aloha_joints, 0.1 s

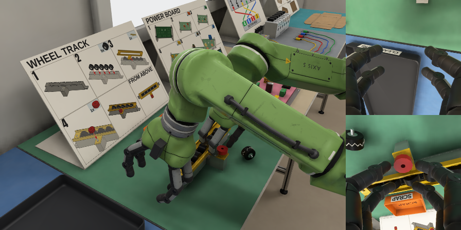R joints -26 -2 34 74 126 120 103, 512 -47 69, 22 -14 -97, 51 86 -1, 34, tips 18 -25 147, 18 25 147, -18 21 146, -18 -21 146. L joints -4 18 -1 98 142 115 132, 599 165 108, 36 -2 -93, -91 23 -36, 60, tips 18 38 146, 18 -38 147, -18 -38 146, -18 38 146. Torso joints 770. Base. Camera 407 569 528, 29 -80 -52, -94 -34 0
[-0.063, 0.315, -0.021, 1.716, 2.475, 2.010, 2.304, 0.48, 0.018, 0.038, 0.146, 0.018, -0.038, 0.147, -0.018, -0.038, 0.146, -0.018, 0.038, 0.146, -0.457, -0.037, 0.596, 1.285, 2.204, 2.095, 1.801, 0.27, 0.018, -0.025, 0.147, 0.018, 0.025, 0.147, -0.018, 0.021, 0.146, -0.018, -0.021, 0.146, 0.770, 0.000, 0.000, 0.000]

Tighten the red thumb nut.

[-0.063, 0.315, -0.021, 1.716, 2.475, 2.009, 2.305, 0.48, 0.018, 0.038, 0.146, 0.018, -0.039, 0.147, -0.018, -0.039, 0.146, -0.018, 0.039, 0.146, -0.411, -0.108, 0.627, 1.336, 2.380, 1.975, 1.332, 0.26, 0.018, -0.025, 0.147, 0.018, 0.025, 0.146, -0.018, 0.024, 0.146, -0.018, -0.024, 0.146, 0.770, 0.000, 0.000, 0.000]
